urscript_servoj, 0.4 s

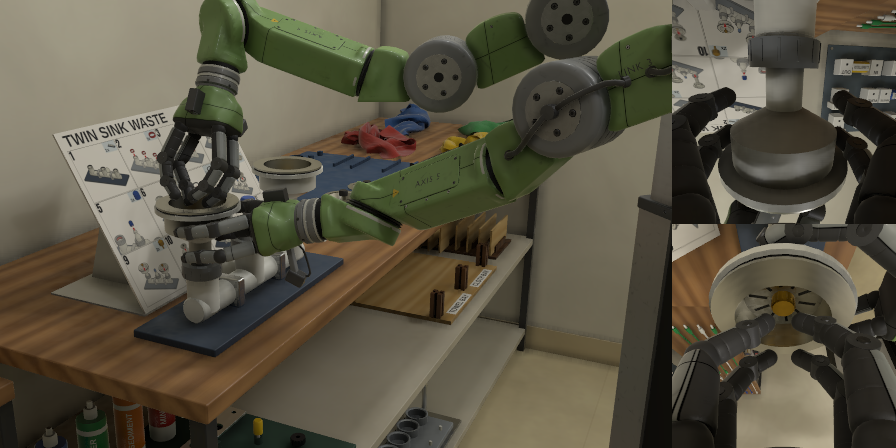R joints 31 -12 64 56 164 126 -27, 519 -331 205, 31 35 -88, -74 67 0, 13, tips 19 -15 146, 18 14 147, -18 14 146, -18 -14 147. L joints -60 13 39 12 55 32 -153, 504 -335 145, 80 -56 -21, 58 82 0, 82, tips 18 49 147, 18 -49 147, -18 -51 146, -18 51 146. Torso joints 821. Base. Camera 657 705 492, -30 -90 -31, -95 32 0
servoj([0.5487, -0.2133, 1.1158, 0.9859, 2.8545, 2.2016, -0.4692]) # right
rq_move(229) # right
set_thumb([0.019, -0.015, 0.146]) # right
set_index([0.018, 0.014, 0.147]) # right
set_middle([-0.018, 0.014, 0.146]) # right
set_ring([-0.018, -0.014, 0.147]) # right
servoj([-1.0526, 0.2216, 0.6757, 0.2131, 0.9579, 0.5610, -2.6707]) # left
rq_move(90) # left
set_thumb([0.018, 0.049, 0.147]) # left
set_index([0.018, -0.049, 0.147]) # left
set_middle([-0.018, -0.051, 0.146]) # left
set_ring([-0.018, 0.051, 0.146]) # left
set_torso([0.821])
set_base([0.000, 0.000, 0.0000])

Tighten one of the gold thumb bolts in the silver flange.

servoj([0.5457, -0.0471, 1.1324, 0.7112, 2.7347, 2.4005, -1.0184]) # right
set_index([0.018, 0.015, 0.146]) # right
set_ring([-0.018, -0.014, 0.146]) # right
servoj([-1.0533, 0.2175, 0.6787, 0.2146, 0.9575, 0.5623, -2.6712]) # left
rq_move(89) # left
set_middle([-0.018, -0.009, 0.139]) # left
set_ring([-0.018, 0.009, 0.139]) # left
